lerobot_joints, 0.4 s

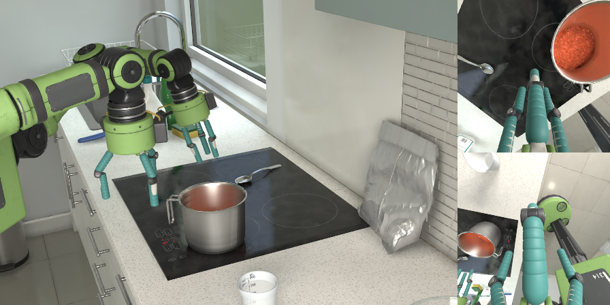R joints 124 -1 -100 62 -55 97 -119, 472 55 255, 0 1 -100, 1 -100 -1, 99. L joints 7 108 2 110 100 -82 45, 410 457 170, 24 10 -97, 42 -91 1, 35. Torso joints 724. Camera 1026 -760 710, -39 84 -37, 92 39 -6
{"right_j1.pos": 123.7, "right_j2.pos": -0.9, "right_j3.pos": -100.1, "right_j4.pos": 61.7, "right_j5.pos": -55.1, "right_j6.pos": 96.6, "right_j7.pos": -118.6, "right_grip.pos": 97, "left_j1.pos": 7.1, "left_j2.pos": 108.4, "left_j3.pos": 2.4, "left_j4.pos": 109.7, "left_j5.pos": 100.2, "left_j6.pos": -82.0, "left_j7.pos": 44.6, "left_grip.pos": 35, "t1.pos": 724.3}

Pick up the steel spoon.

{"right_j1.pos": 122.5, "right_j2.pos": 2.5, "right_j3.pos": -98.3, "right_j4.pos": 69.4, "right_j5.pos": -55.6, "right_j6.pos": 88.9, "right_j7.pos": -116.5, "right_grip.pos": 91, "left_j1.pos": 39.9, "left_j2.pos": 114.2, "left_j3.pos": -35.3, "left_j4.pos": 114.0, "left_j5.pos": 97.5, "left_j6.pos": -63.6, "left_j7.pos": 31.8, "left_grip.pos": 32, "t1.pos": 723.8}
